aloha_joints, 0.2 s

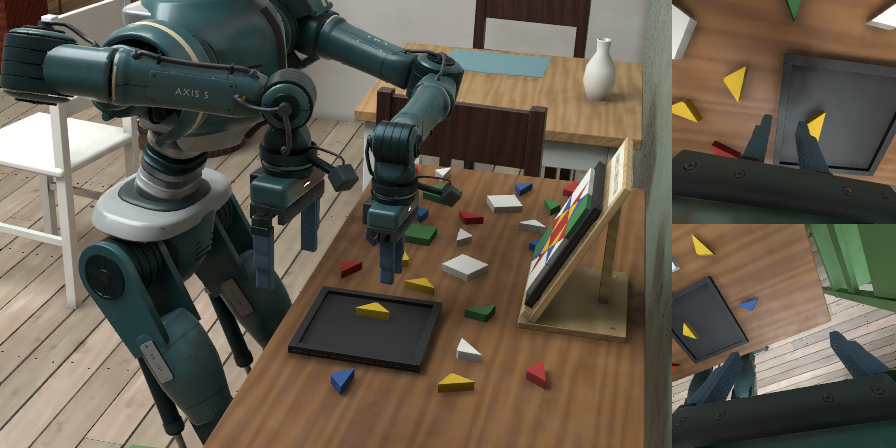R joints -15 111 16 106 110 -84 20, 386 -429 220, 0 0 -100, 0 -100 0, 110. L joints 78 -3 -89 81 -103 89 88, 402 -107 63, 1 0 -100, 6 -100 1, 31. Torso joints 365. Base. Camera 932 -1510 818, -37 83 -41, 91 42 2
[1.366, -0.057, -1.560, 1.421, -1.789, 1.557, 1.539, 0.28, -0.256, 1.945, 0.274, 1.845, 1.920, -1.474, 0.356, 1.00, 0.365, 0.000, 0.000, 0.000]

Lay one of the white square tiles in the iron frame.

[1.378, 0.130, -1.562, 1.592, -1.769, 1.558, 1.384, 0.64, -0.256, 1.946, 0.274, 1.846, 1.920, -1.474, 0.356, 1.00, 0.365, 0.000, 0.000, 0.000]
